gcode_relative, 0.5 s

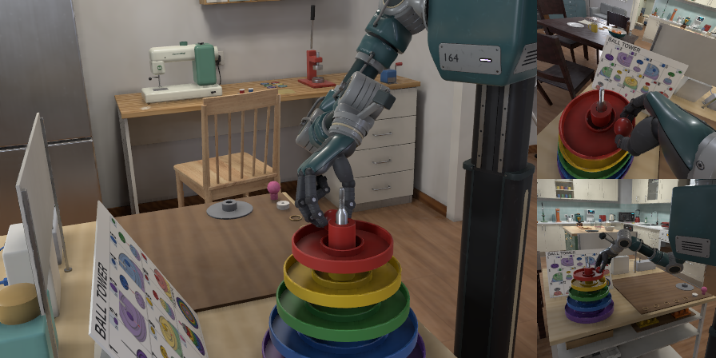R 533 33 240, 16 36 -92, 93 -38 1, 30, tips 15 23 124, 24 67 126, 7 68 126, -10 42 56, -22 42 51. Base. Camera 1191 637 616, -62 -71 -33, -74 67 -5

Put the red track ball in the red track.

G91 G1 X0.2 Y-0.3 Z-4.2 A0.0 B0.0 C0.0 S15.5
M100 (thumb) 0.3 -6.1 1.4
M100 (index) 0.8 4.4 0.5
M100 (middle) 0.2 3.5 0.6
M100 (ring) 0.4 1.1 -0.7
